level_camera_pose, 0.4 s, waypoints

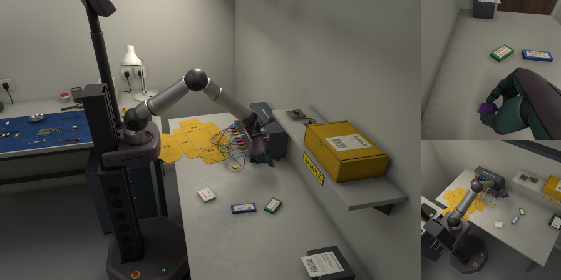R 260 901 1226, 49 87 -8, -19 2 -98, 6, tips 15 33 125, 16 63 126, 6 44 63, -10 43 56, -22 41 51. Base. Camera 1819, -2 53 85, 100 4 0
R565725557549587492481502402006t500500500i500500500m500500500r500500500l500500500 B500500500

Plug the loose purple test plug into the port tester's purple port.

R567735556550586493481503402000t501508498i501491498m500501500r500500499l500500499
